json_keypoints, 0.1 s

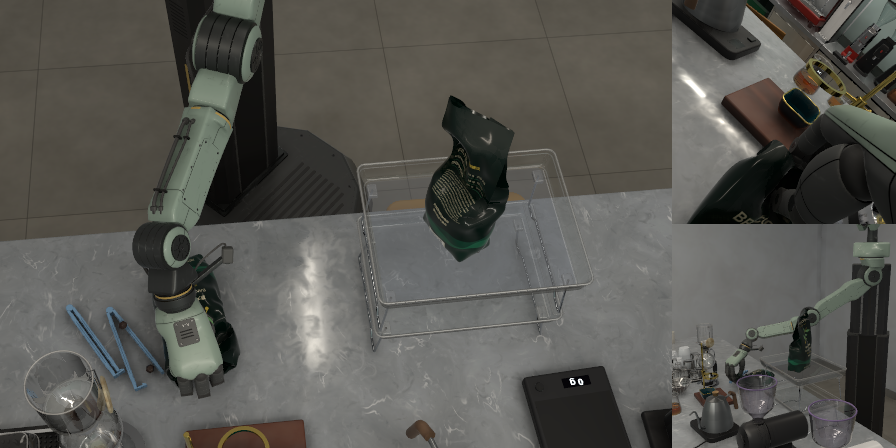R 462 -672 66, 1 -1 -100, 84 -54 2, 0, tips 19 50 147, 28 67 150, 5 65 150, -16 60 145. Camera 937 -1002 1483, -30 42 -86, 78 62 4
{"arm": {"points": [460.0, -669.9, 185.7, 453.3, -666.2, 65.5, 470.1, -677.1, 65.9], "thumb": [18.6, 50.1, 146.6], "index": [27.6, 67.2, 150.4], "middle": [5.3, 64.5, 150.0], "ring": [-16.1, 59.9, 145.2]}}

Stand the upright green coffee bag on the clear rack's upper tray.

{"arm": {"points": [461.4, -670.5, 186.8, 454.9, -666.9, 66.6, 471.7, -677.8, 67.0], "thumb": [20.1, 50.1, 146.6], "index": [27.1, 64.3, 148.9], "middle": [5.3, 66.6, 149.0], "ring": [-16.1, 66.0, 145.2]}}
